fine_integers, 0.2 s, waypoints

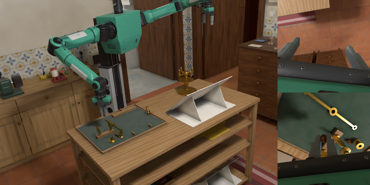R 344 -639 112, 1 0 -100, 91 41 1, 13. L 622 418 484, 0 0 -100, -77 64 1, 110. Base. Camera 1443 -1738 902, -54 74 -40, 83 55 -10
34440,-63945,11237,17003,26288,52,1334,62239,41760,48411,13278,-28442,-81,11000,0,0,0

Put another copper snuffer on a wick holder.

34917,-58765,15343,17030,26323,73,0,62282,41769,48396,13276,-28439,-69,11000,5,10,-2
